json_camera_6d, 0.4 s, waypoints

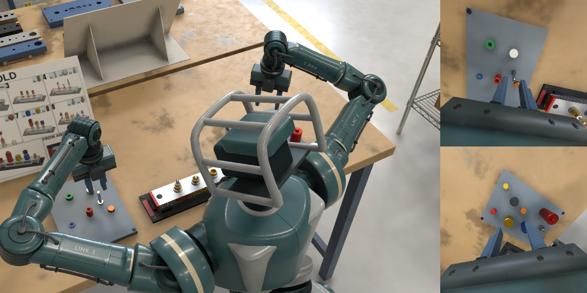R 142 -130 1519, -3 70 72, 96 22 -17, 48. L -327 109 1353, -3 69 72, 88 -33 36, 24. Base. Camera 1138, 3 -70 -72
{"right": {"position": [0.142, -0.130, 1.519], "rotation": [0.280, -0.682, 0.676, 0.959, 0.224, -0.172], "gripper": 0.048}, "left": {"position": [-0.327, 0.109, 1.353], "rotation": [-0.483, -0.641, 0.597, 0.875, -0.327, 0.357], "gripper": 0.024}, "base": [0.000, 0.000, 0.000]}

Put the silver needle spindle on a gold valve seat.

{"right": {"position": [0.142, -0.130, 1.519], "rotation": [0.280, -0.682, 0.676, 0.959, 0.224, -0.172], "gripper": 0.048}, "left": {"position": [-0.328, 0.133, 1.377], "rotation": [-0.483, -0.641, 0.596, 0.875, -0.327, 0.357], "gripper": 0.024}, "base": [0.000, 0.000, 0.000]}
